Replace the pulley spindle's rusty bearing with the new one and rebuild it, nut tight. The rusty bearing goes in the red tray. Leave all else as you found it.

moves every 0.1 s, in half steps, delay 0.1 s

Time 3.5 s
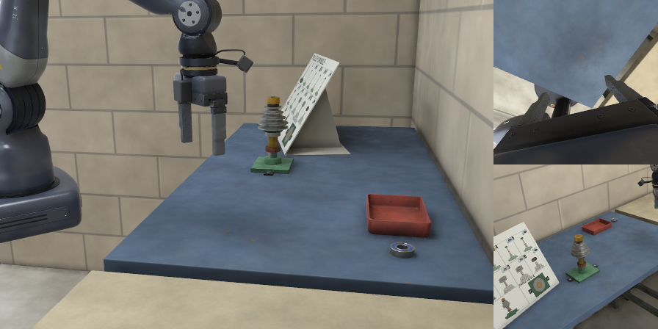C516 R481562481499600500556501417110e411458497

hold
B504503500
B515510500
B528518500
R502500506 B535523500
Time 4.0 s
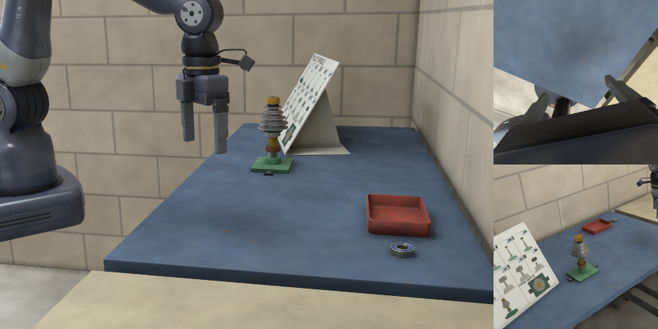C516 R482562485499600501556501417110e412458500

B534523500
B524517500
B511507500
hold
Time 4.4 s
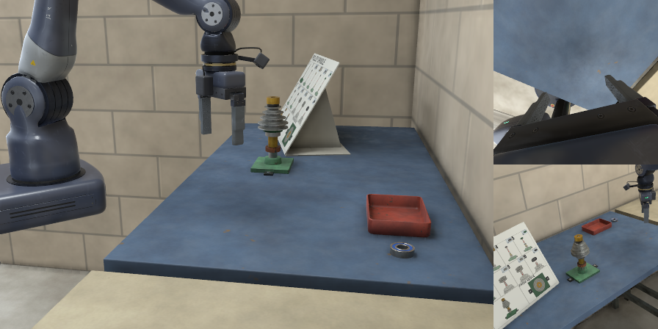C516 R488562500499600500556501417110e419458516

hold
hold
hold
hold
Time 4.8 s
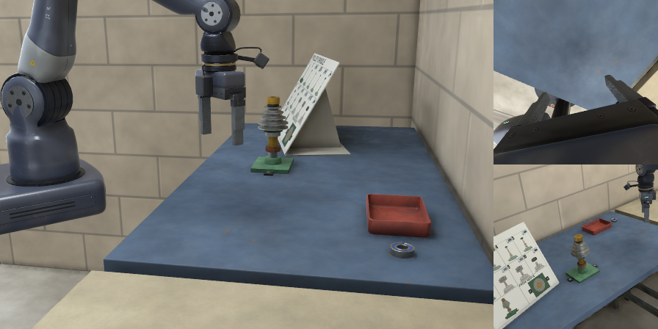C516 R488562499499600500556501417110e419458516

hold
R504496517
R511492534500502500460
R519486555500504500460
R524482573500506500460
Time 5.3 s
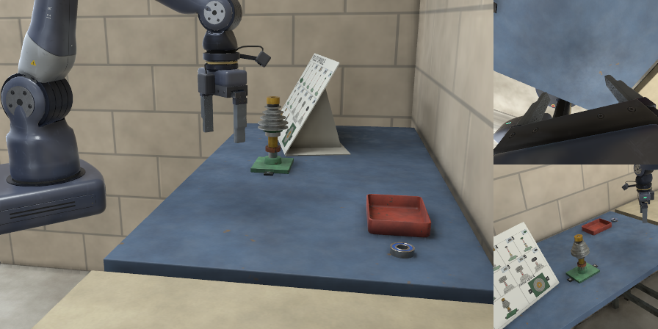C516 R490561503499600500555501417107e419458517

R528480585500506500460
R530480591500506500464
R530480591502508499500
R530478591502510499500
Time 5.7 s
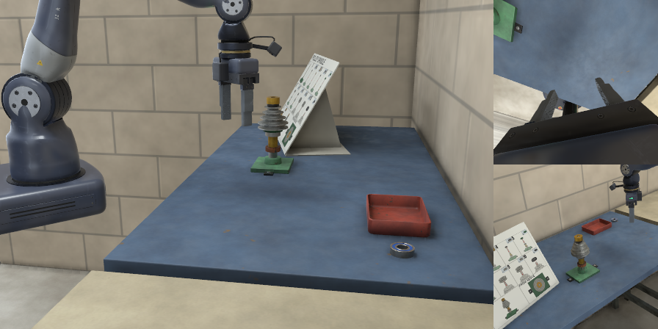C516 R496557521499600499551500414071e421458523

R530478591502510499500
R530478591502510499500
R530478591502512499500
R530478591500512500500
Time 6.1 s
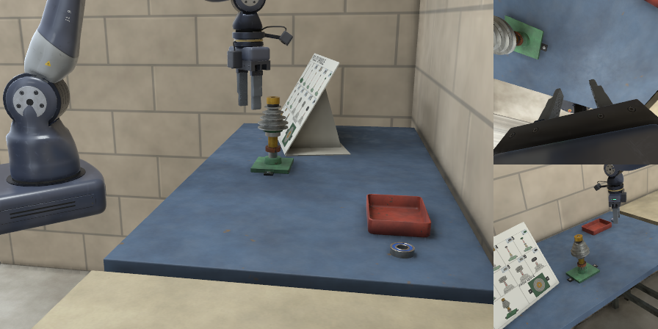C516 R502552541500600500545500411053e425460529

R530478589500512500500
R530478591502514499500
R531478593502516499500
R530480589502516499500
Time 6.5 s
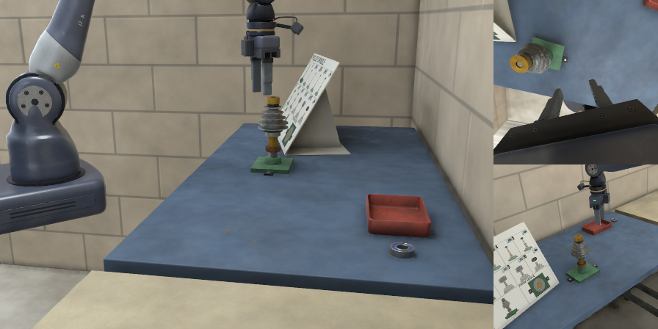C516 R509548562500600499535499406053e432464537

R528480583502516499500
R524482576502514499500
R517490556503510500500
R511500534503506500500
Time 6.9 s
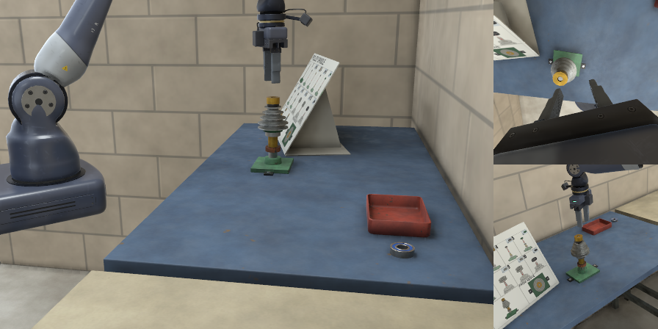C516 R516543580500600499524499403053e439471546

R505502514502504499500
hold
hold
hold
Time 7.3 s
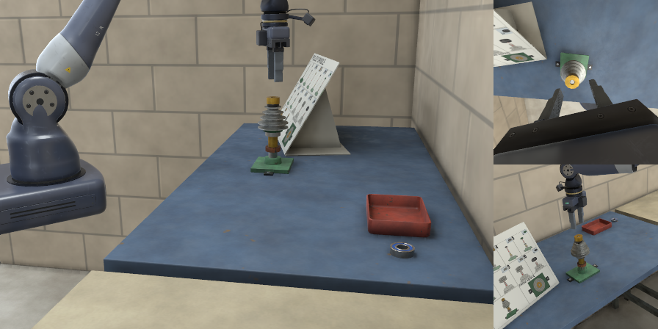C516 R517544585500600500521500402053e442473548

hold
hold
R498496497
hold
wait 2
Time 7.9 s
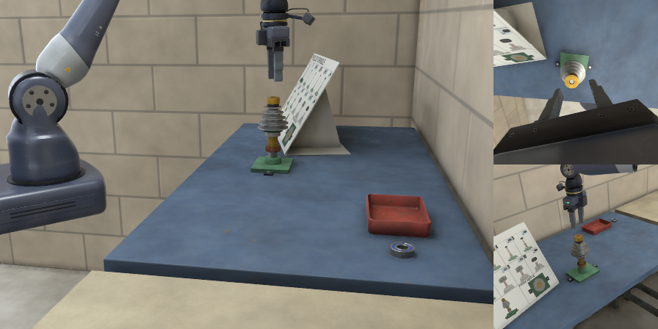C516 R517543585500600500521500402053e441473548

R497512502500504500494
R495526506500510500500
R494540509500516500500
R494544509500516500500
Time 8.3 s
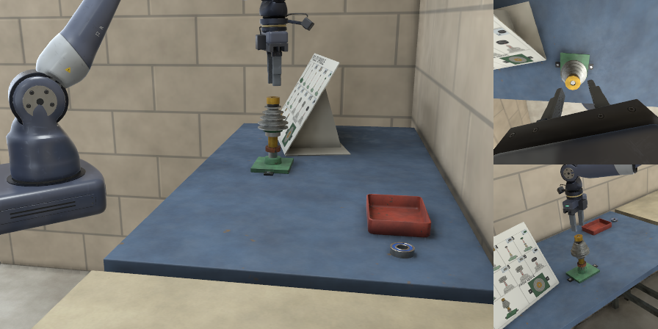C516 R517546586500600500517500401047e442473548

R495540506500512500500
R497532502
R499524498
R499522498
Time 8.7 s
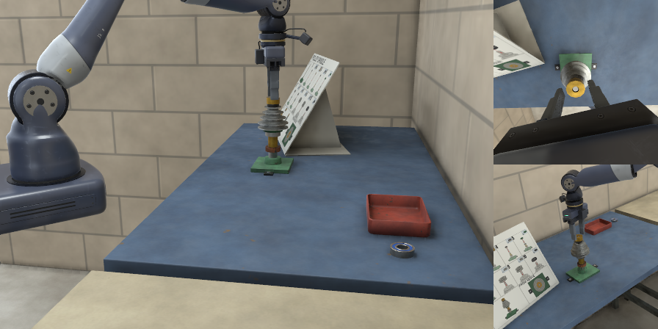C516 R516556587500600500508500400047e443474550

hold
R497502500
R499498498500500500460
R499498498500500500460
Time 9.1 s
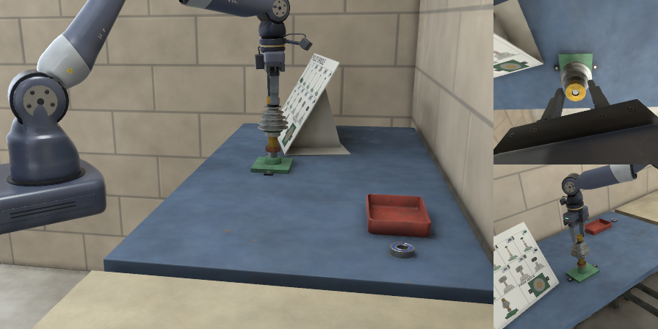C516 R516558587500600500508500400047e443475550

R499498498500500500460
R499498498500500500465
R499498498500494500500
R499498498500456500500
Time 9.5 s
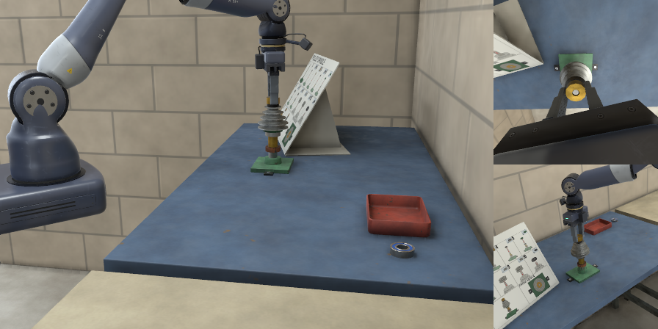C516 R516558588500600500509500400034e444475550

R499498498500414500500
R499498498499394498500
R499498498499390498500
R499498498499392498500
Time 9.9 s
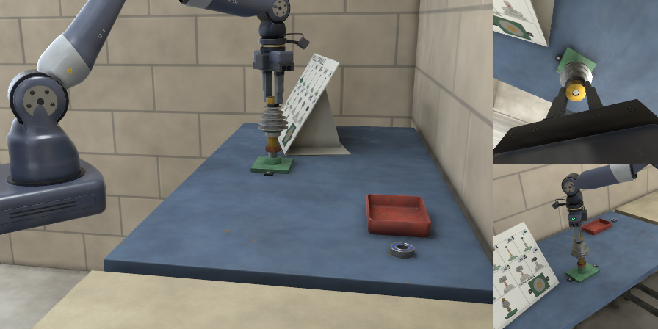C516 R516558588500600500566500425034e444475550

R499498498499394498500
R499498498499394498500
R499498498499392498500
R499498498498394497500
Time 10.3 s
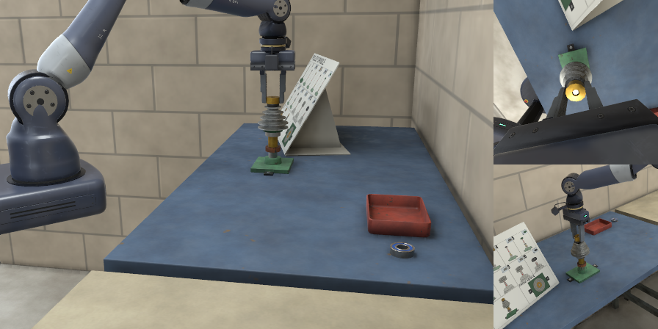C516 R516558588499600501600501497034e444475550

R500498497498394497500
R500498497499392498500
R500498497499392498500
R500498497500394497500
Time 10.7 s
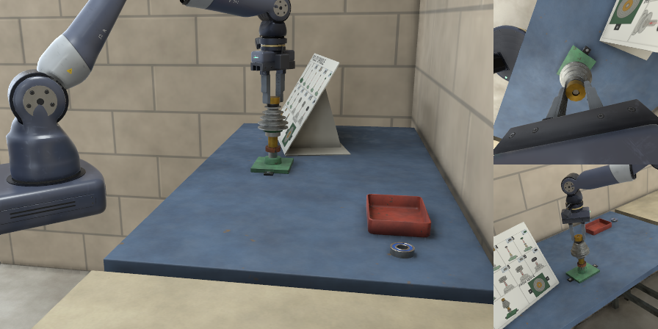C516 R516558588499600500571501570034e444475550

R499498498500392497500
R499498498500394497500
R499498498500400497500
R500498497500438497500
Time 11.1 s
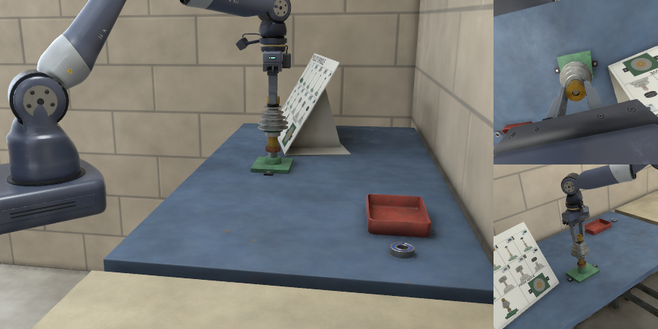C516 R516558588499600500498500600034e444475550

R499498498500478497500
hold
hold
R499498498499500498510
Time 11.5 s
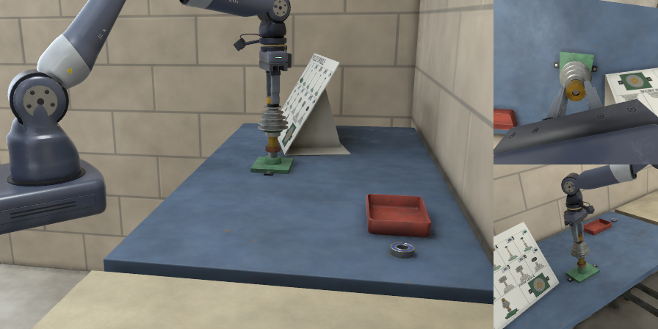C516 R516558587499600500479500598034e444475550

R499498498500500497509
hold
hold
R499500498500508500500
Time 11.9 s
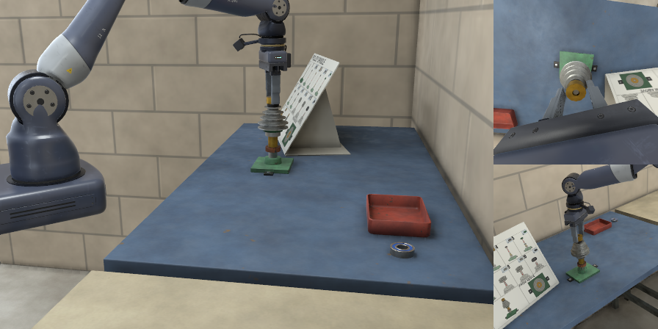C516 R516558587500600500479500598043e443475550

R499500498500546500500
R499498498500586500500
R499498498501606502500
R499498498503608500500
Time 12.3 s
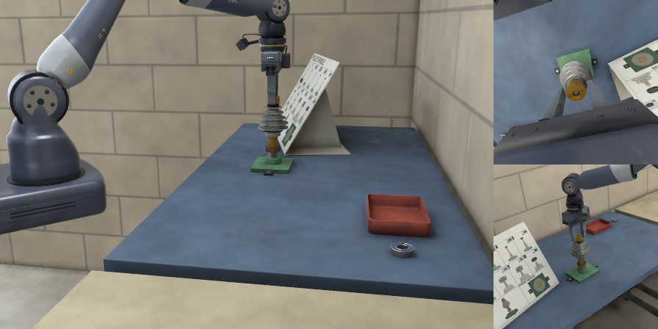C516 R516558587500600500523500597043e443475550

R499498498502608499500
R499498498500608500500
R499500498500608500500
R499500498500606500500
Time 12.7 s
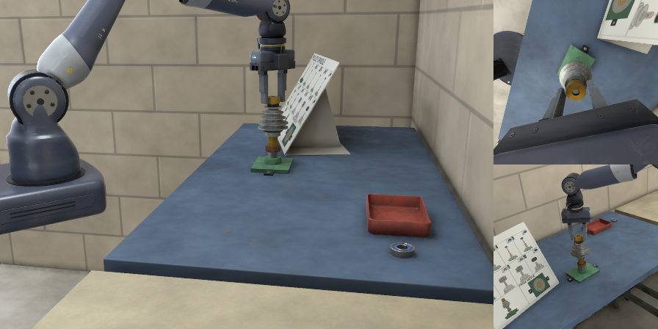C516 R516558587500600500587500549043e443475550

R499498498503606500500
R499498498503606500500
R499498498500608500500
R499498498500608500500
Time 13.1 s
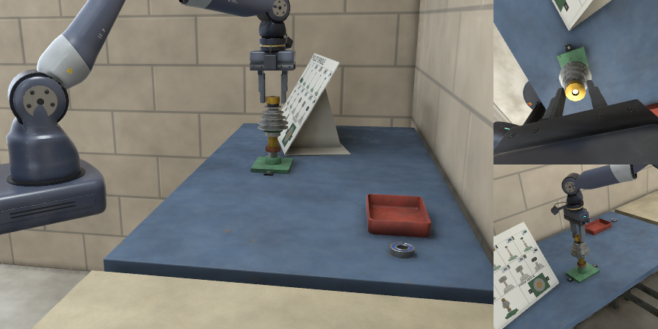C516 R516558587500600500595500469043e444475550

R499498498503606500500
R499498498503608500500
R497498500500608500500
R497498500500608500500
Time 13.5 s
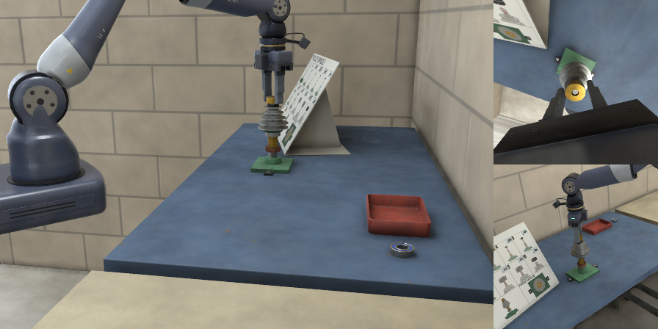C516 R516558587500600500552500414043e444475550

R499498498502608499500
R499500498503608500500
R499500498503606500500
R499498498500608500500
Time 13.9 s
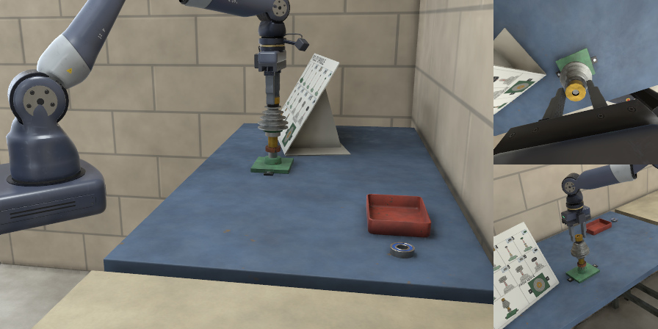C516 R516558587500600500463500407043e443475550

R499498498500610500500
R499498498502608499500
R499498498503608500500
R499498498503608500500
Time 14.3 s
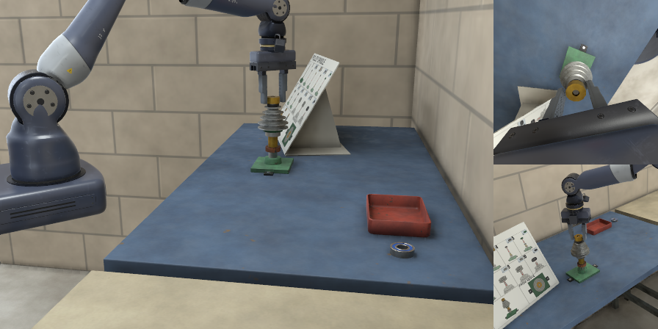C516 R516558587500600500407500464043e443475550

R499500498500608500500
R499498498500608500500
R499498498502606499500
R499498498502602499500
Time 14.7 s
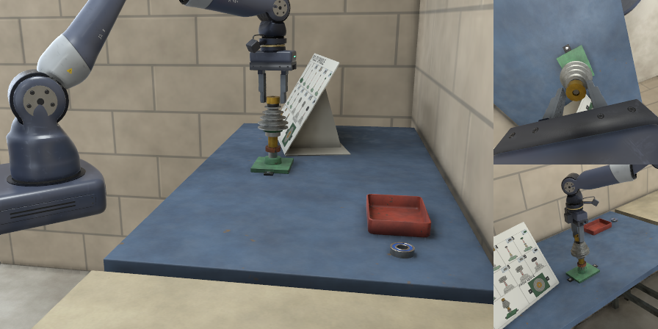C516 R516558587500600500410500544043e444475550

R497498500500562500500
R497498500500520500500
hold
R499498498500500500460
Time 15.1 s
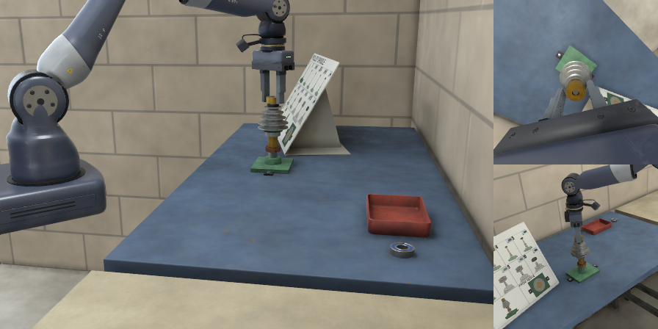C516 R516558588500600500433500575043e443475550

R499498498500500500460
R499500498500500500462
hold
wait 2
R499500498500454500500
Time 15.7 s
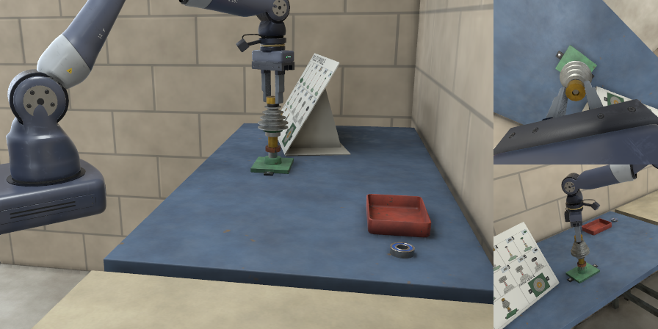C516 R516558588500600500433500575034e443475550

R499498498500408500500
R499498498500394500500
R499498498500394500500
R499498498497392500500
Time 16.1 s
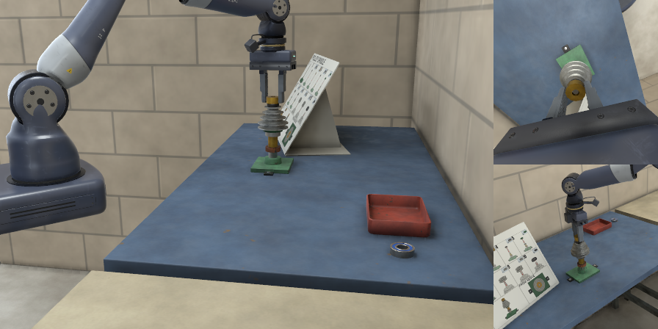C516 R516558588500600500404500530034e443475550

R499498498497392500500
R499498498499392498500
R499498498499392498500
R499500498499392498500
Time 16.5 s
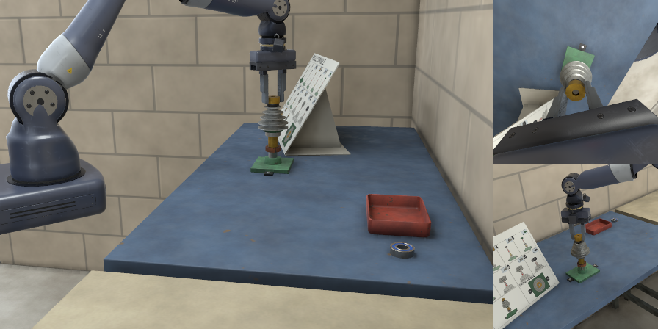C516 R516558588500600500409500459034e444475550

R499500498499392498500
R499500498499394498500
R499500498499394498500
R499500498499392498500
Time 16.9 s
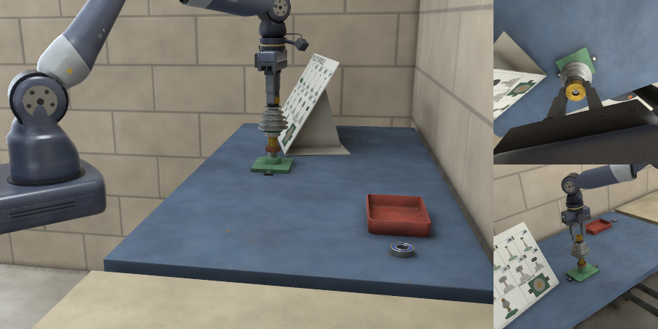C516 R516558588499600500478500403034e444475550

R499500498499390498500
R499500498499392498500
R499500498498392497500
R499500498498392497500
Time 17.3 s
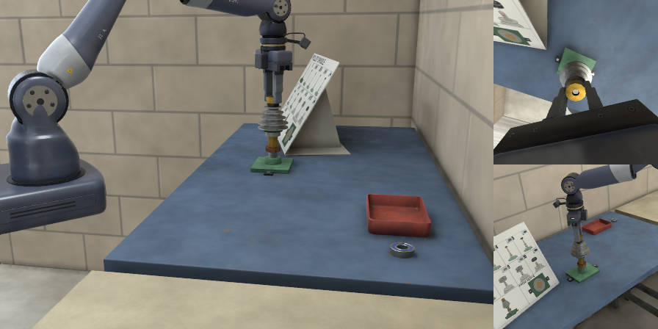C516 R516558588499600500548501412034e444475550

R499500498499392498500
R499500498499394498500
R499500498499392498500
R499500498499392498500
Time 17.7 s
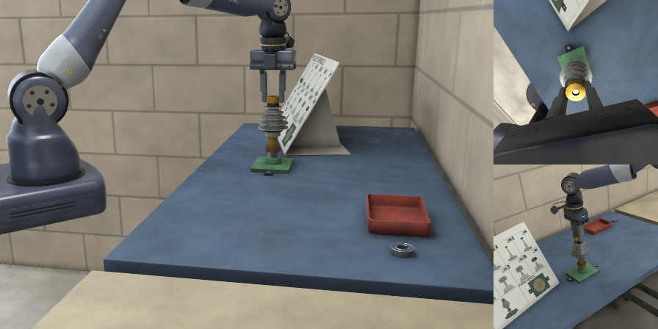C516 R516558587499600500599501485034e444475550

R499500498500392497500
R499500498500392497500
R499500498500394497500
R499500498500392497500
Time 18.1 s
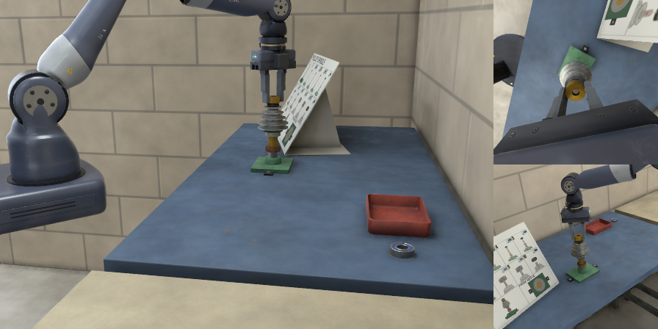C516 R516558587499600500578501563034e444475550

R499500498500392497500
R499500498500392497500
R499500498500400497500
R499500498500438497500
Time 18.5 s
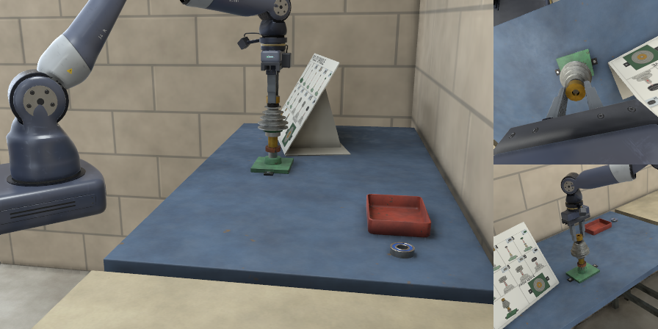C516 R516558588499600500507500600034e444475550

R499500498500478497500
hold
hold
R499500498502500499510
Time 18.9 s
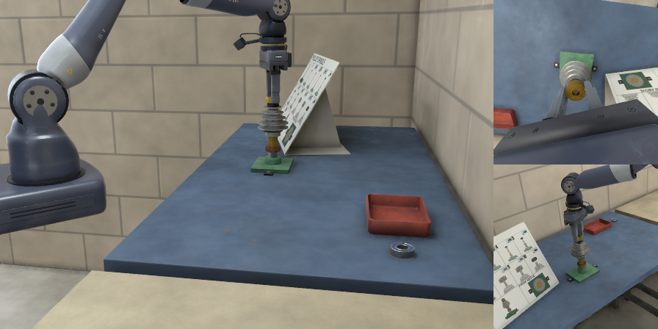C516 R516558588499600500479500598034e444475550

R499500498502500499509
hold
hold
R499496498500526500500
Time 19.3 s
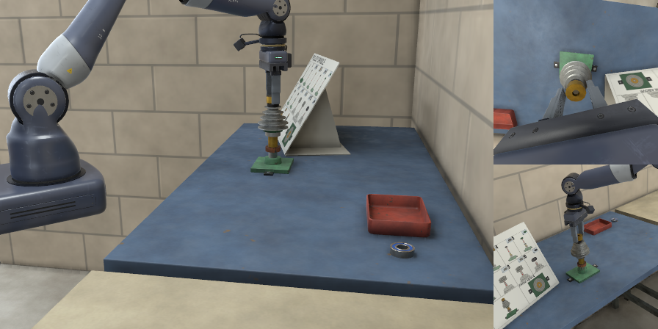C516 R516558587500600500479500598043e444475550

R499498498500568500500
R499498498500598500500
R499498498500606500500
R499498498502608499500
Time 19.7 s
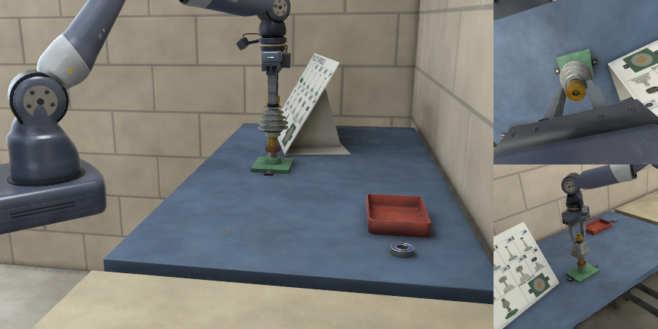C516 R516558587500600500523500597043e444475550

R499500498502606499500
R499498498500610500500
R499498498501606502500
R497498500503608500500
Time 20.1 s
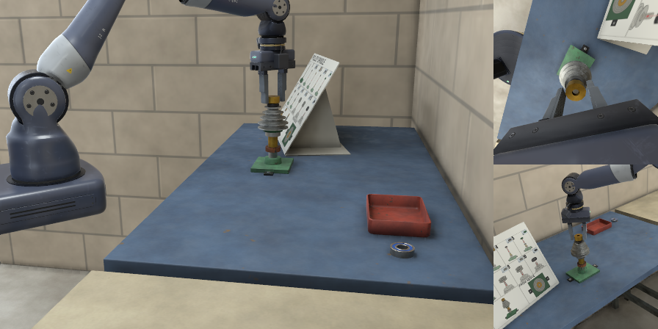C516 R516558587500600500587500549043e443475550

R499498498502608499500
R499498498500608500500
R499498498501606502500
R499500498501606502500
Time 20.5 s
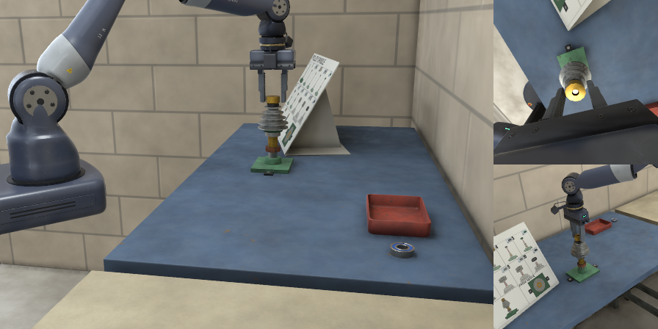C516 R516558587500600500595500469043e443475550

R499500498500608500500
R499498498502606499500
R497498500502606499500
R499498498501608502500
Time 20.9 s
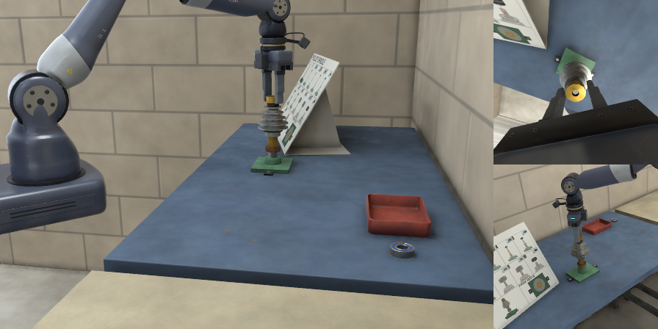C516 R516558587500600500543500410043e443475550

R499498498501608502500
R499498498502608499500
R497498500502608499500
R499498498500608500500
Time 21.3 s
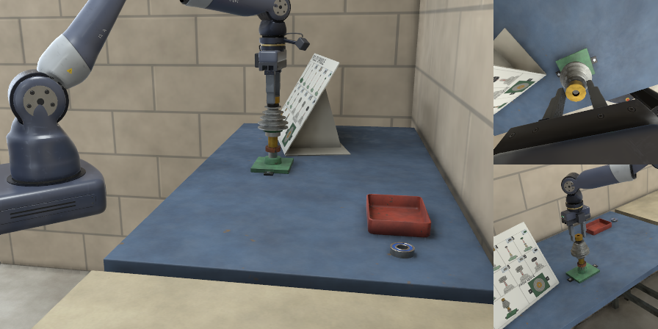C516 R516558587500600500463500407043e444475550

R499500498500608500500
R499500498502608499500
R499498498502610499500
R499498498503606500500
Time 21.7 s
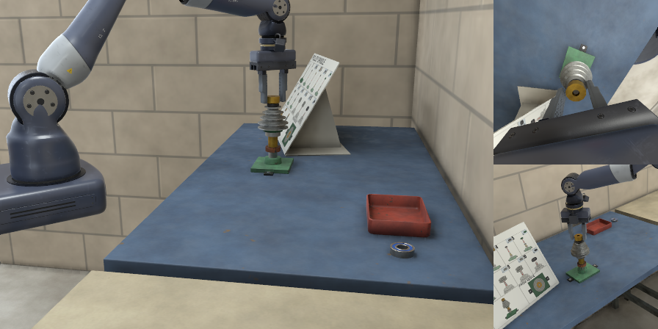C516 R516558588500600499411500455043e443475550

R499498498503606500500
R498498497500606500500
R499498498500608500500
R497498500500584500500
